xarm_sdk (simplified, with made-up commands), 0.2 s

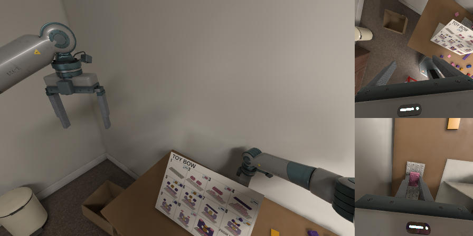R 689 -325 795, 0 0 -100, -82 57 0, 30. L 599 313 1279, 0 0 -100, 0 -100 0, 128. Base. Camera 148 2 1568, 86 1 -50, 2 -100 0
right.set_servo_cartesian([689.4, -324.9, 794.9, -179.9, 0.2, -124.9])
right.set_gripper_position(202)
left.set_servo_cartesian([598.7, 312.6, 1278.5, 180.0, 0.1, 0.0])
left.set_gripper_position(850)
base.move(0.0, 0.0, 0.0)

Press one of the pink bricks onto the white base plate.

right.set_servo_cartesian([689.5, -324.8, 783.2, -179.9, 0.2, -124.9])
right.set_gripper_position(2)
left.set_servo_cartesian([598.4, 312.6, 1278.6, 180.0, 0.1, 0.0])
